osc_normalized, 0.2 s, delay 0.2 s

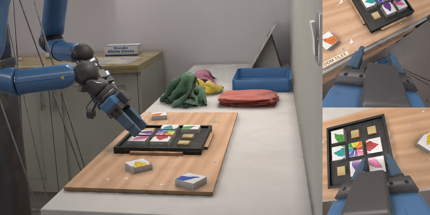R 447 -211 74, 67 -1 -74, -2 -100 0, 58. L 283 34 99, 54 -43 -72, -62 -78 0, 70. Base. Camera 842 -1639 459, -21 95 -22, 98 21 -5

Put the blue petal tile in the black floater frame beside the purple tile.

[0.150, -0.211, 0.019, 0.001, -0.001, -0.086, -0.49, 0.000, 0.000, 0.000, 0.000, 0.000, 0.000, -0.49, 0.000, 0.000, 0.000]
